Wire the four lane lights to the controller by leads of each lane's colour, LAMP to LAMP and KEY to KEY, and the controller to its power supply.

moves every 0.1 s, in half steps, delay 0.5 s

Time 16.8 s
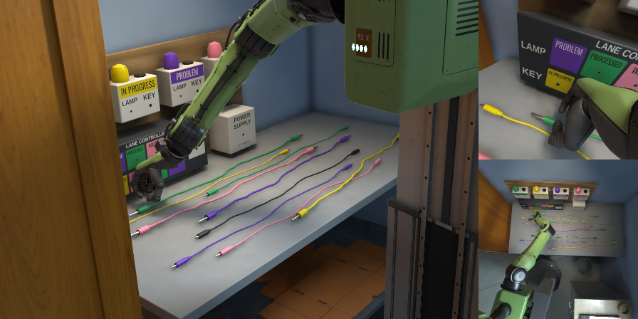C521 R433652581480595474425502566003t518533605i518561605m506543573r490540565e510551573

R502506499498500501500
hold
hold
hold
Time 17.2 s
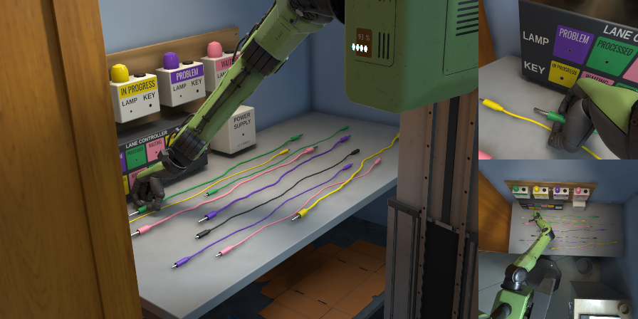C521 R432657580477594473424500565009t517529606i518564608m506543574r490540566e512559570

Rt499498501
Rt500503501i501496500
Rt500504501i501495500
Ri501495500
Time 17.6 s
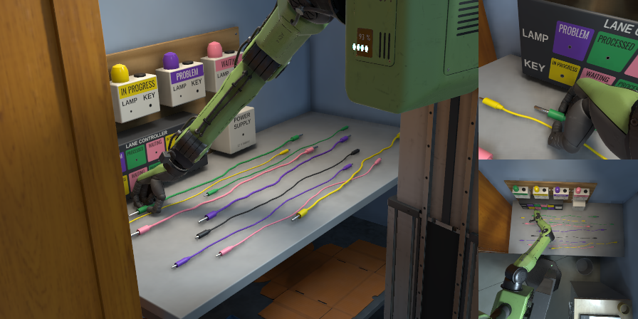C521 R433658580476593472424500565009t518530606i518564608m506543574r490540566e513561569

Ri500495500
Rt499503500i500495500
Rt500501499i501496498
R498504501t500509495i502490494m500500498r500500498
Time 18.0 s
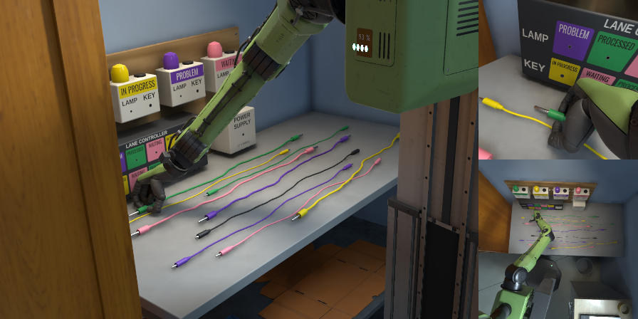C521 R433658580476593472424500565009t518530606i518564608m506543574r490540566e513561569

Rt501516491i503485490m500500497r500500497
Rt501517491i503484490m500500497
Rm500500497r500500497
Rm500500497r500500497
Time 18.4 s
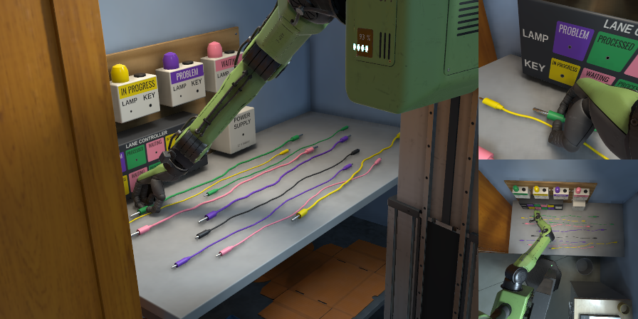C521 R433658580476593472424500565003t518532607i518559609m506543574r490540566e513561569

Rm500500497
Rt501517491m500500497r500500497
hold
Rm500500497r500501497
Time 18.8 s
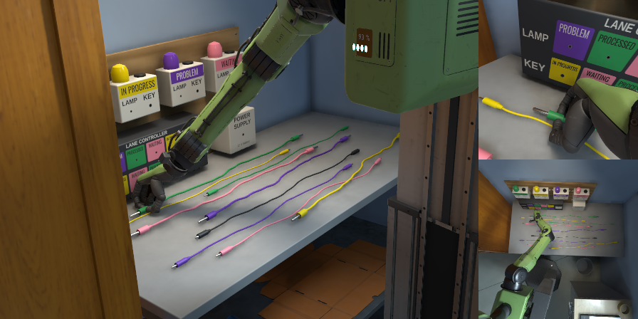C521 R433658580476593472424500565002t518533606i519557607m506543571r490540563e513561569

hold
hold
R504502505m500501498r500501499
R507500512500500497500
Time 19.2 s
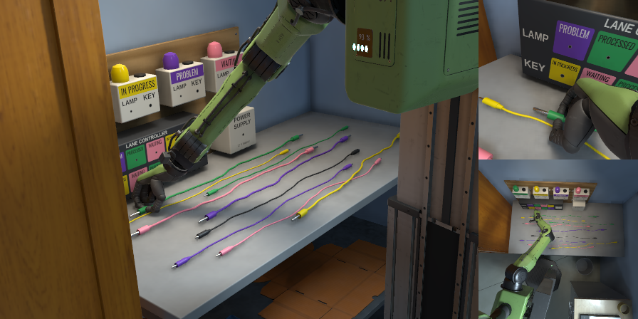C521 R433658580476593472424500565001t518534606i519557607m506544567r490540560e513561569

R511500517
R513500515i503483490m500501499r500501499
R512500514499500498500
R512500514499500498500
R512500514
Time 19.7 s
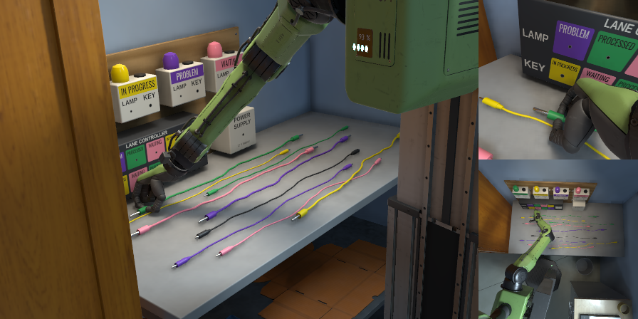C521 R433658580476593472424500565001t518534606i519557608m506544565r490541557e513561569

R512498514500500497500
R512498511
R511498509499500498500
R508492509499500498500
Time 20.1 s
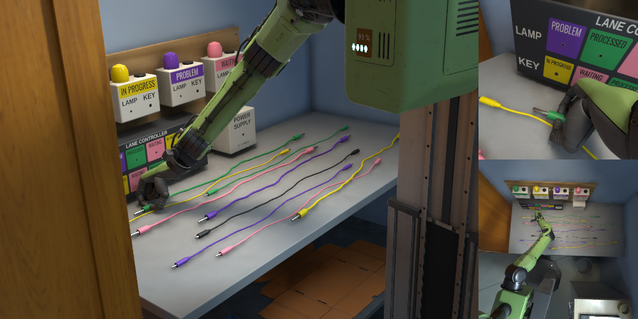C521 R435658583478593472424501565002t518534606i519557608m506545563r490543556e513560570

R505486506500500497500
R501478504500500494500
R500470506500502494500
R498462504501502492500
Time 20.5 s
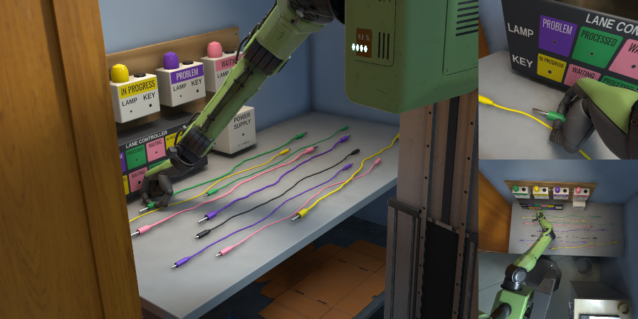C521 R437658586479594471424503565002t518534606i519557608m506545563r490543556e514559571

R497458500502504490500
R499464493507508489500
R501474486511514491500
R505480481517518499500e459454495
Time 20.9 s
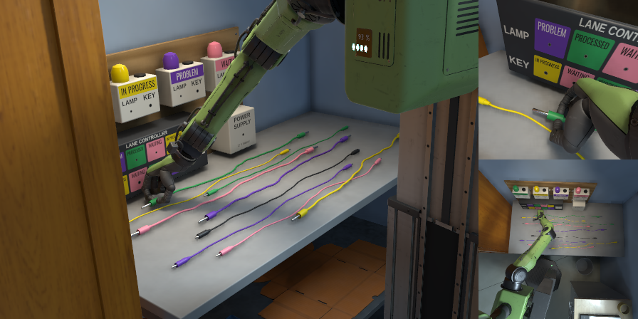C521 R439655588481594471424505565002t518534606i519557608m506545563r490543556e513554573

R509484477521520506500e472470495
R513480476523522509500
R516476476524522513500
R515472474523520515500
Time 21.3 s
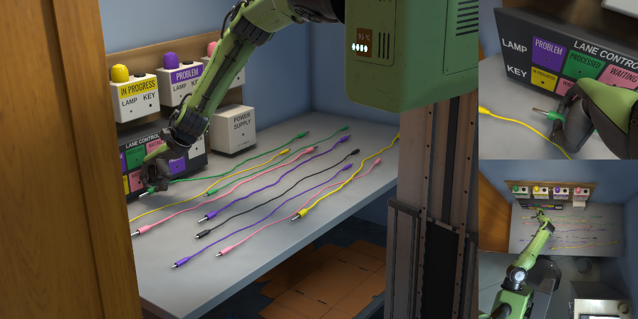C521 R438648588486596474427508568002t517534606i519557608m506545563r490543556e506541575

R518468472518518516500
R518466472516516516500
R519466473514516514500
R516470476510512512500
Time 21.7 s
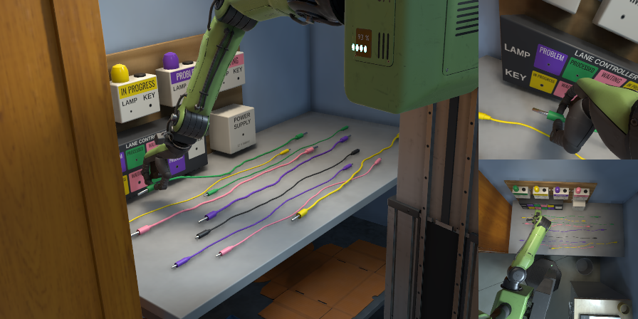C521 R440644584481598490438496578002t517534606i519557608m506545563r490543556e499534574

R513476478506510510500
R505486488
R502496496501502502500
hold
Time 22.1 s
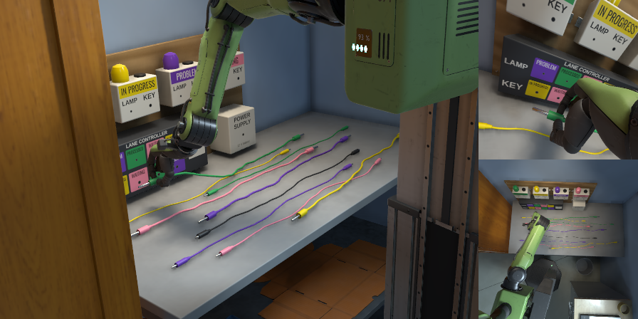C521 R443637579470595507450478584002t517534606i519557608m506545563r490543556e497532574

hold
B500500499
B500500491
B500500476
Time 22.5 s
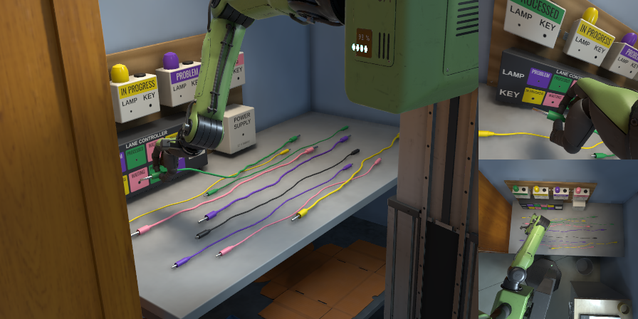C521 R445632575464592514458471586002t517534606i519557608m506545563r490543556e497533574

R503500503 B500500458
B500500444
B500500435
R503498500 B500500431
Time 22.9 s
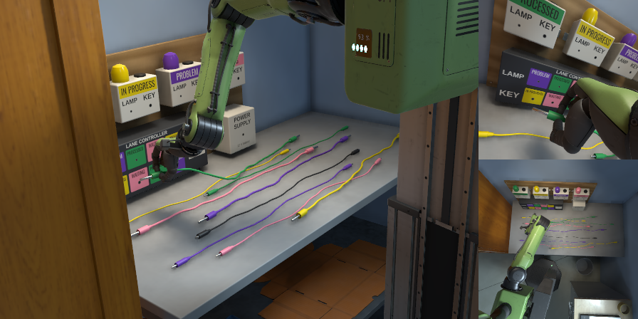C521 R445632575464592515459470586002t517534606i519557608m506545563r490543556e497533574

B500500433
B500500440
B500500451
R499500498 B500500465
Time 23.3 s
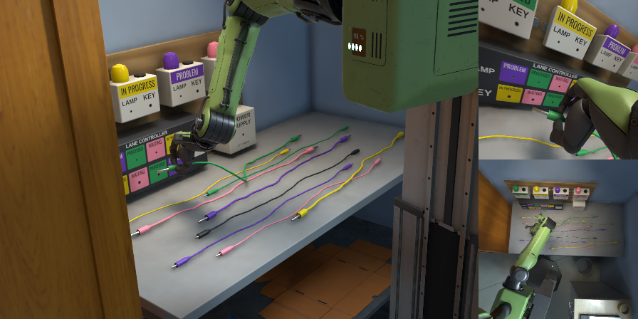C521 R454632586466592518466470589002t517534606i519557608m506545563r490543556e509533581

B500500482
R496500498
hold
Rt503517490
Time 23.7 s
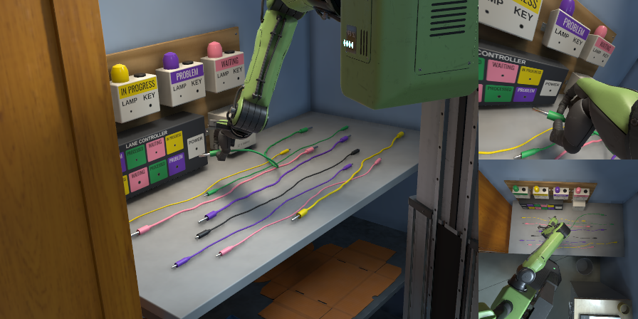C521 R479632607470592524484470594002t517534606i519557608m506545563r490543556e530532592

hold
hold
hold
R490500501501508504500
